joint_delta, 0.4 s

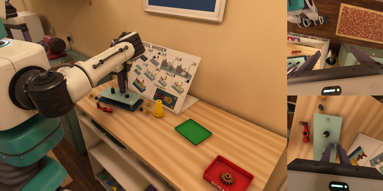R joints 97 11 -115 62 -73 73 -42, 569 -87 899, 0 0 -100, 100 -2 0, 28. L joints -12 118 30 110 121 -94 32, 362 369 1133, 0 0 -100, 0 100 0, 128. Torso joints 386. Base. Camera -193 -625 1454, 74 40 -54, 46 -89 -3

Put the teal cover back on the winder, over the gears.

R534499516513513532512500
